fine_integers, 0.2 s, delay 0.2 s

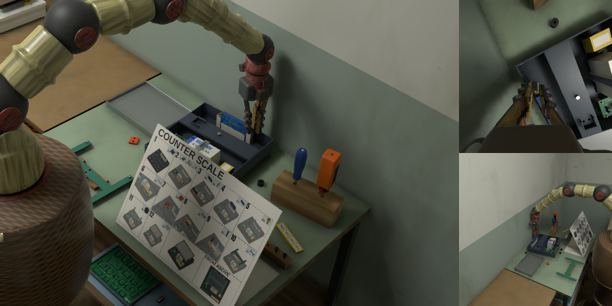R 697 -371 84, 1 -3 -100, -76 64 -3, 15. Base. Camera -845 -790 1367, 72 22 -66, 36 -93 8
69657,-37144,8378,-13251,28479,-456,1549,0,0,0

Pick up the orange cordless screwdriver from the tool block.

66663,-41567,13720,-14389,27919,-436,5549,-8,-3,0
